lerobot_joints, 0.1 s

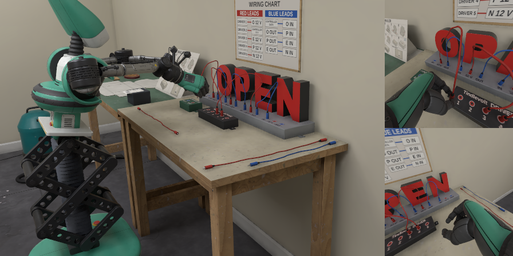R joints 66 114 -52 135 65 -38 107, 488 -362 202, 51 49 -71, 69 -72 0, 6, tips 15 32 125, 16 61 125, 6 43 74, -10 40 66, -22 40 59. L joints 102 10 -89 88 47 -88 136, 607 -85 129, 32 -42 -85, -69 -72 9, 1, tips 16 -36 125, 17 -58 126, 7 -45 63, -10 -43 56, -22 -42 51. Torso joints 178. Base. Camera -259 -1800 578, 41 86 -31, 89 -45 -6
{"right_j1.pos": 66.0, "right_j2.pos": 114.5, "right_j3.pos": -51.7, "right_j4.pos": 134.8, "right_j5.pos": 65.1, "right_j6.pos": -37.9, "right_j7.pos": 107.1, "right_grip.pos": 6, "right_thumb_x.pos": 14.9, "right_thumb_y.pos": 31.8, "right_thumb_z.pos": 124.8, "right_index_x.pos": 15.7, "right_index_y.pos": 61.4, "right_index_z.pos": 125.4, "right_middle_x.pos": 6.2, "right_middle_y.pos": 43.4, "right_middle_z.pos": 74.4, "right_ring_x.pos": -9.6, "right_ring_y.pos": 40.3, "right_ring_z.pos": 65.5, "right_little_x.pos": -21.7, "right_little_y.pos": 39.6, "right_little_z.pos": 59.3, "left_j1.pos": 102.0, "left_j2.pos": 10.2, "left_j3.pos": -88.5, "left_j4.pos": 87.6, "left_j5.pos": 47.1, "left_j6.pos": -88.2, "left_j7.pos": 135.6, "left_grip.pos": 1, "left_thumb_x.pos": 16.4, "left_thumb_y.pos": -35.7, "left_thumb_z.pos": 124.6, "left_index_x.pos": 17.3, "left_index_y.pos": -57.5, "left_index_z.pos": 126.0, "left_middle_x.pos": 6.7, "left_middle_y.pos": -45.2, "left_middle_z.pos": 62.9, "left_ring_x.pos": -10.0, "left_ring_y.pos": -42.8, "left_ring_z.pos": 55.8, "left_little_x.pos": -22.0, "left_little_y.pos": -42.0, "left_little_z.pos": 51.1, "t1.pos": 177.5, "forward.pos": 0.0, "left.pos": 0.0, "turn_left.pos": 0.0}

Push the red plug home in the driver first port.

{"right_j1.pos": 65.9, "right_j2.pos": 114.3, "right_j3.pos": -51.8, "right_j4.pos": 134.7, "right_j5.pos": 64.7, "right_j6.pos": -37.9, "right_j7.pos": 107.3, "right_grip.pos": 6, "right_thumb_x.pos": 14.9, "right_thumb_y.pos": 31.6, "right_thumb_z.pos": 124.2, "right_index_x.pos": 15.0, "right_index_y.pos": 61.6, "right_index_z.pos": 125.3, "right_middle_x.pos": 6.1, "right_middle_y.pos": 43.3, "right_middle_z.pos": 74.5, "right_ring_x.pos": -9.6, "right_ring_y.pos": 40.4, "right_ring_z.pos": 65.3, "right_little_x.pos": -21.6, "right_little_y.pos": 39.6, "right_little_z.pos": 59.4, "left_j1.pos": 100.9, "left_j2.pos": 13.5, "left_j3.pos": -91.1, "left_j4.pos": 92.9, "left_j5.pos": 39.7, "left_j6.pos": -85.3, "left_j7.pos": 144.3, "left_grip.pos": 0, "left_thumb_x.pos": 18.6, "left_thumb_y.pos": -50.8, "left_thumb_z.pos": 119.6, "left_index_x.pos": 18.9, "left_index_y.pos": -42.3, "left_index_z.pos": 120.4, "left_middle_x.pos": 6.7, "left_middle_y.pos": -44.6, "left_middle_z.pos": 62.8, "left_ring_x.pos": -10.1, "left_ring_y.pos": -43.0, "left_ring_z.pos": 55.6, "left_little_x.pos": -21.4, "left_little_y.pos": -41.7, "left_little_z.pos": 51.1, "t1.pos": 178.1, "forward.pos": 0.0, "left.pos": 0.1, "turn_left.pos": 0.0}
